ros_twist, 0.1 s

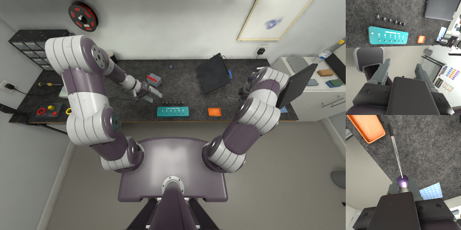R 471 -505 141, 1 -18 -98, 97 -25 5, 27. L 400 105 275, 1 -64 -77, 0 -77 64, 69. Base. Head 0 64. Camera 5 -1 855, 44 0 -90, 0 -100 0

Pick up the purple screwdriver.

right_twist: {linear: {x: -0.035, y: 0.243, z: 0.021}, angular: {x: 0.45, y: -0.12, z: -1.39}}
right_gripper: {position: 0.000}
left_twist: {linear: {x: 0.000, y: 0.000, z: 0.000}, angular: {x: 0.00, y: 0.00, z: 0.00}}
left_gripper: {position: 0.069}
cmd_vel: {linear: {x: 0.000, y: 0.000}, angular: {z: 0.00}}
head: {pan: 0.00, tilt: 0.00}
